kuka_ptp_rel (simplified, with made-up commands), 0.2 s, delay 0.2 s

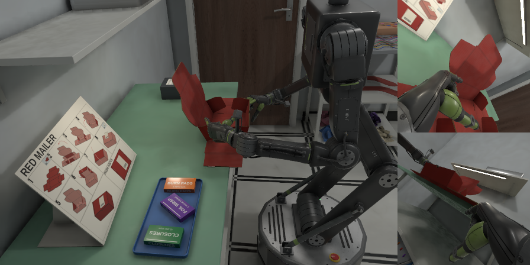R joints -24 22 11 73 141 -66 -130, 312 -273 737, 63 53 -57, 44 36 82, 71, tips 15 -13 123, 16 104 124, 6 44 74, -10 40 66, -22 39 60. L joints -8 13 3 106 88 -54 19, 417 95 922, 0 -100 -7, -99 -1 12, 70, tips 15 12 123, 16 -102 125, 6 -43 74, -10 -41 65, -21 -39 59. Torso joints 462. Base. Camera 308 1133 1517, 16 -83 -53, -99 -13 -8

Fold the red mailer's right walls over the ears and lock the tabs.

L: PTP_REL {A1 -0.14, A2 -0.20, A3 -0.07, A4 -1.26, A5 0.46, A6 -0.07, A7 -0.92}
L: GRIP(70.1)
